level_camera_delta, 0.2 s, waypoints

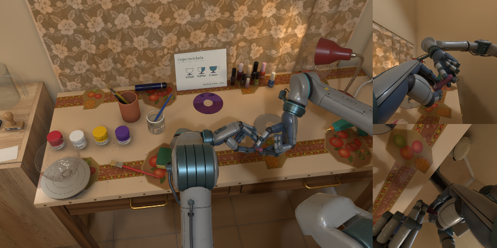R 213 768 555, -87 35 -35, 49 69 -54, 8, tips 14 34 122, 23 58 122, 6 57 123, -8 29 64, -17 31 57. L 200 786 584, 85 47 -24, -52 66 -54, 14, tips 15 -32 122, 23 -59 122, 6 -61 123, -8 -30 74, -17 -31 66. Camera 1654, -1 76 65, 100 2 0

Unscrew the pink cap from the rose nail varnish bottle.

R500500500500500500492t502521491i499493498m499489495r499500499l501500501 L500500500500500500486t500489497i499505499m499505498r500501496l501501496
